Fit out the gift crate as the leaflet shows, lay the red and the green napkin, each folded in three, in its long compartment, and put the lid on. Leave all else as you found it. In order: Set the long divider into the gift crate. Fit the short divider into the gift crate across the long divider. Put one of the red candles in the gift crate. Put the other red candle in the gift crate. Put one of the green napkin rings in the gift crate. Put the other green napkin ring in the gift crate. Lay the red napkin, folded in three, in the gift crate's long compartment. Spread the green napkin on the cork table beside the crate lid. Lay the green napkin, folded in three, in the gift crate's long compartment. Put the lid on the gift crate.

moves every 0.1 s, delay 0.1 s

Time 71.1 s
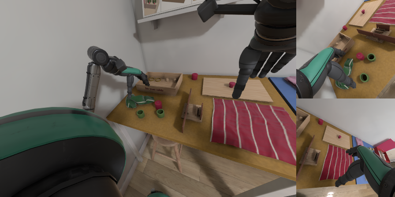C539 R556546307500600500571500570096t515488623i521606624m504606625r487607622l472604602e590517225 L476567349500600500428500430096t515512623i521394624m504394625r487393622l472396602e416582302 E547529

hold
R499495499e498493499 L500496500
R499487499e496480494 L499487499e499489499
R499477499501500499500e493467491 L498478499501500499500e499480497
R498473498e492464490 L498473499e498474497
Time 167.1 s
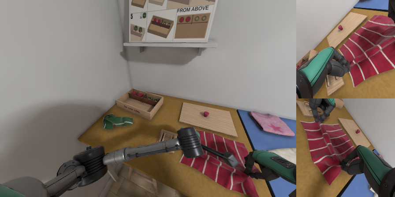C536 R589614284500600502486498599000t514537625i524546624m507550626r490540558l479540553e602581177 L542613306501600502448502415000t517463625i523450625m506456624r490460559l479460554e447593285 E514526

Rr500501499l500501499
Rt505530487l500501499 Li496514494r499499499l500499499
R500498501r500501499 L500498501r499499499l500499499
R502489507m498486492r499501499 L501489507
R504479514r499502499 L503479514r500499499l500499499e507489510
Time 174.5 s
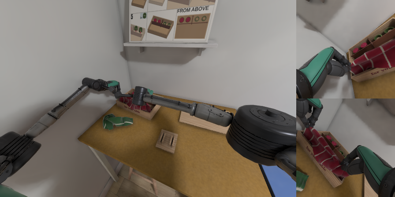C536 R490594368504595530511469595000t513537625i523547625m506550626r490543556l478541551e556549282 L445594395505595532459531414000t519463625i525451625m506458623r490457556l478458551e398569283 E514526

R503518505 L503518505
R503523506 L504524507
R504522508501500500500 L505522509
R507520512 L507520512
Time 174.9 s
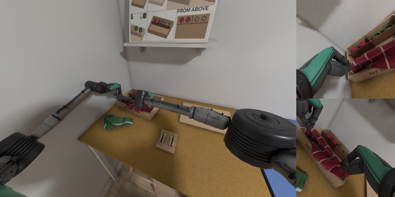C536 R491600370504595530511470595000t513537625i523547625m506550626r490543556l478541551e555552281 L446600397505595532459531414000t519463625i525451625m506458623r490457556l478458551e401571284 E514526

R510517516 L510517516
R512515518501500500500 L512516518501500499500
R512515518503500500500 L512515519502499499500
R510515517505500500500 L510516517505499498500
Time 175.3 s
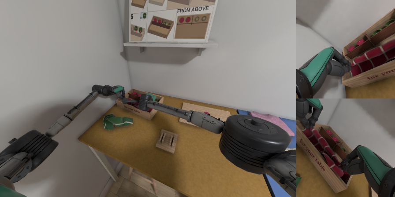C536 R495608376504595531511469594000t513537625i523547625m506550626r490543556l478541551e553555281 L449608403506595532459531414000t519463625i525451625m506458623r490457556l478458551e408574288 E514526

R509515515507500499500e492514496 L509516515506500498500
R509515513507500499500e492515495 L508516513507500497500
R508514512507500499500e493511496 L507513512506500497500
R505508508 L504508508504500498500
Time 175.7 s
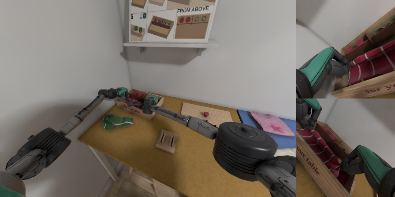C536 R499614383505592538510461592000t513537625i523547625m506550626r490543556l478541551e550561279 L454615410509592539460539417000t519463625i525451625m506458623r490457556l478458551e416576291 E514526

hold
hold
hold
hold
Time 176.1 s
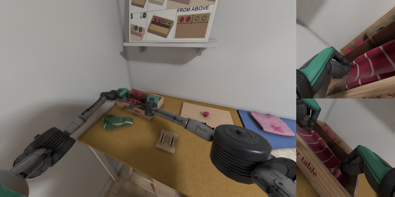C536 R500616385505591542510458590000t513537625i523547625m506550626r490543556l478541551e548562279 L455616412510590542461542418000t519463625i525451625m506458623r490457556l478458551e418576292 E514526

hold
Rt505527489i497489495m499489493r500500501l500500501 Lt499474489i495512495m499504497
Rt503514494i500501499m500498496r500499502l501498502 Lt498486494i498503498m500495500r500502503l500500502
Rt502500498i500506499m500509498r500499505l501498504 Lt497500498i500492500m501484502r500501505l501502504
Rt502494499i501514501m499512499r500498505l501498507 Lt497506499i501488500m501483502r500502506l501503507
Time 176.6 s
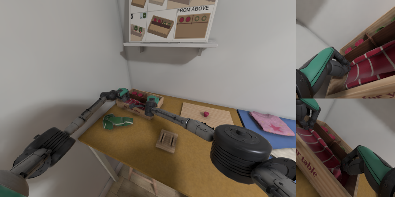C536 R500616385505591542510458590000t513538625i523549625m507552625r490542557l478540552e548562279 L455616412510590542461542418000t518462625i523449626m506457622r490458557l478458552e418577292 E514526

Rt502491500i501514500m499511500 Lt496508500i499492498m500481503
Ri501510501m500506501r500500502 Lt498507501i500491500r500500502l500501504
Rt500497501i500503500r500500502l500500502 Lt499502500i500496500m499496501r500500502
Rr500500502 Li500498500m500501500r500500502
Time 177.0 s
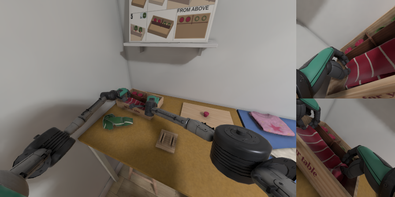C536 R500616385505591542510458590017t515531624i524563625m506563625r490541562l479539558e548562279 L455616412510590542461542418017t515469624i523438625m506436625r490459563l479461558e418577292 E514526

Rt500501500i500499500m500499500r500500502 Lr500500502
Rr500500502 Lr500500502
R501494500 L501494500
R502485502 L502483502499500501500r500501502
R502474503497500501500r500499501 L502469502496500502500
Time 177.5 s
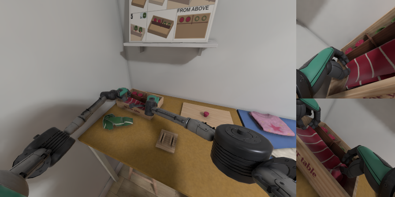C536 R500615385505591542510458590016t515531624i524562625m506562625r490541565l478539560e549561279 L455615412510590542461542418015t515468624i523438625m506438625r490459566l478461559e418576292 E514526

R501465501493500501500 L502459499492500503500
R503462493491499501500 L500456488490500502500e489480506
R509466480493498501500 L497461473490500500500e476486495
R517474469496498500500 L495471466492500498500
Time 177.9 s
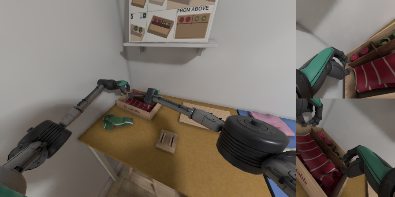C536 R501602384504594533510467594016t515531624i524562625m506562625r490540566l478539560e552555280 L455599409507595532460532414015t515468624i523438625m506438625r490460567l478461559e416570295 E514526

R521481461498497500500e554494493 L497480468494501497500
R523485459499497500500 L499488478496501497500
R523488459499497500500 L499495490
R518491465499497500500
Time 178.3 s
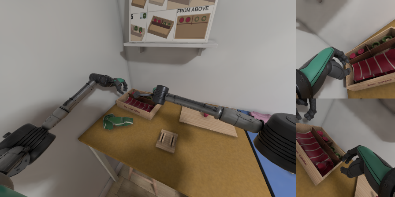C536 R510593368502595532506468595016t515531624i524562625m506562625r490540566l478539560e573552278 L454592398510596525461527412015t515468624i523438625m506438625r490460567l478461559e406568290 E514526

R513493475 L500500500499500500500
R507496485499499500500
R503499494
hold
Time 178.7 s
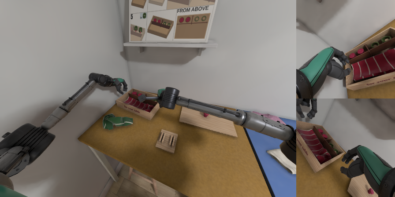C536 R514590359501595531504469595016t515531624i524562625m506562625r490540566l478539560e585552274 L454592398511597524461526412015t515468624i523438625m506438625r490460567l478461559e406568290 E514526

hold
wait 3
B499500499
B494496493
R500499499 B483489482
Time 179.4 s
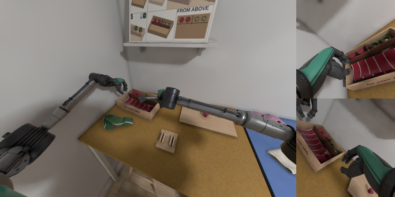C536 R514591359501595531504469595016t515531624i524562625m506562625r490540566l478539560e585552273 L454592398511597524461526412015t515468624i523438625m506438625r490460567l478461559e406568290 E514526

B471481469
B460476459
B454472451
B450470448
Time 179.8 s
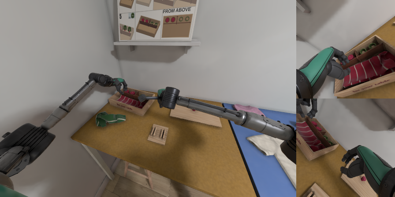C536 R514591358501595530504469595016t515531624i524562625m506562625r490540566l478539560e585552273 L454592398511597523461526412015t515468624i523438625m506438625r490460567l478461559e406568289 E514526

B451470448
B456473453
B464478461
B474484472
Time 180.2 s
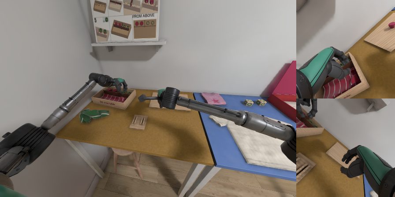C536 R514590359501595531504469595016t515531624i524562625m506562625r490540566l478539560e584552274 L454592398510597524460526412015t515468624i523438625m506438625r490460567l478461559e405568290 E514526

B486492485
hold
hold
hold
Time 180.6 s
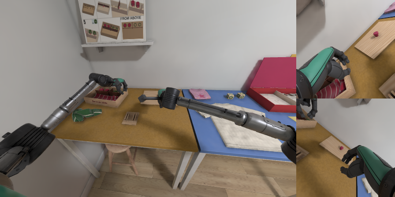C535 R514590359501595531504469595016t515531624i524562625m506562625r490540566l478539560e585552274 L454591398510597524460526412015t515468624i523438625m506438625r490460567l478461559e405568291 E514526

hold
hold
hold
hold
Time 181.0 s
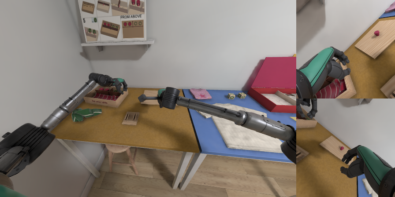C536 R514590359501595531504469595016t515531624i524562625m506562625r490540566l478539560e585552274 L454592398511597524461526412015t515468624i523438625m506438625r490460567l478461559e405568290 E514526

hold
hold
hold
hold
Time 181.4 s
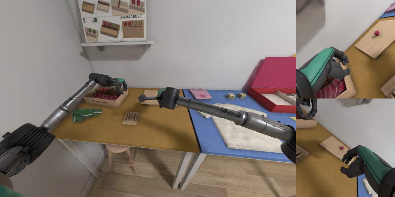C536 R514591359501595531504469595016t515531624i524562625m506562625r490540566l478539560e585552273 L454592398511597524461526412015t515468624i523438625m506438625r490460567l478461559e406568289 E514526

Le508510500
Le515518500
Le520522500
L500500500e522520500
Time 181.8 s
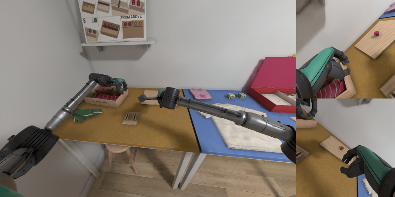C536 R514591359501595531504469595016t515531624i524562625m506562625r490540566l478539560e585552273 L454592398511597524461526412015t515468624i523438625m506438625r490460567l478461559e409572290 E514526

L501501499e524519500
Le526517500
Le528516501
L500500500e522511501
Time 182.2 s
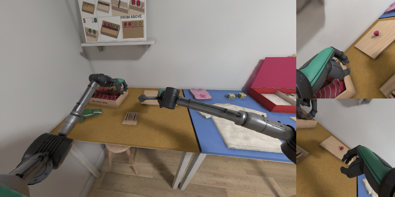C536 R515591359501595531504469595016t515531624i524562625m506562625r490540566l478539560e585552274 L454592398511597524461526412015t515468624i523438625m506438625r490460567l478461559e418580290 E514526

Le511505501
hold
hold
hold
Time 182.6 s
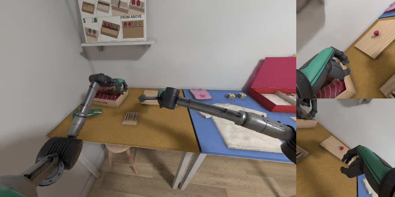C536 R514591359501595531504469595016t515531624i524562625m506562625r490540566l478539560e585552273 L454592398510597524461526412015t515468624i523438625m506438625r490460567l478461559e424583290 E514526

L493501496500501500500t500503500i500498500m500498500
L484502491t500508500i500492500m500492500
L471504485
L461505480
L455506476
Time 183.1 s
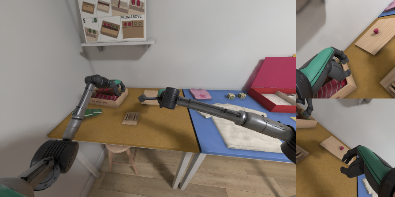C536 R514591359501595531504469595016t515531624i524562625m506562625r490540566l478539560e585552273 L447593395511597524460526412028t514474624i523432625m506432625r490460567l478461559e420584287 E514526

L454507475
L453507475
L453507476499501501500
L452506476
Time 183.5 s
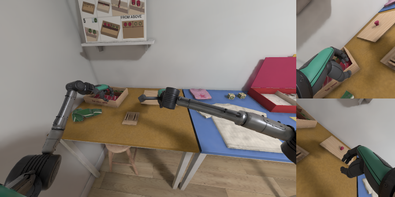C536 R514591359501595531504469595016t515531624i524562625m506562625r490540566l478539560e585552273 L428596385511597524460526412031t514476624i523430625m506430625r490460567l478461559e409588276 E514526

L452507476
L453507475
L453507475
L453507476500501500500
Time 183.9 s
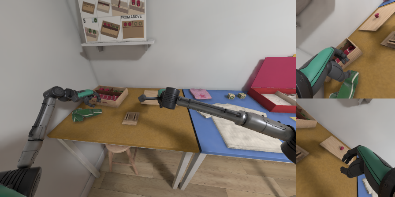C536 R515591359501595531504469595016t515531624i524562625m506562625r490540566l478539560e585552273 L408599375510597523460525412031t514476624i523430625m506430625r490460567l478461559e401588267 E514526

L455507477
L463505481
L472504485
L481503490
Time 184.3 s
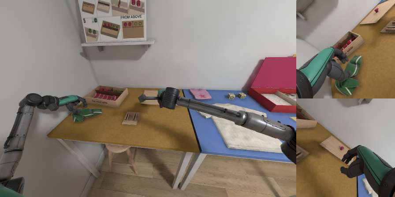C536 R515591359501595531504469595016t515531624i524562625m506562625r490540566l478539560e585552273 L390602365511597523459525412031t514476624i523430625m506430625r490460567l478461559e397588260 E514526

L488502494
L494500497
hold
hold
